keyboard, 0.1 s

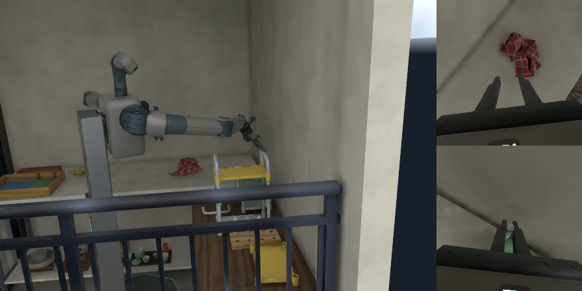R 244 685 2265, 55 78 28, 45 0 -90, 15. L -438 648 2533, 29 90 32, 75 0 -66, 46. Base. Camera 972, -1 27 96, 100 5 0

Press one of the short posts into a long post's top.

R> x14
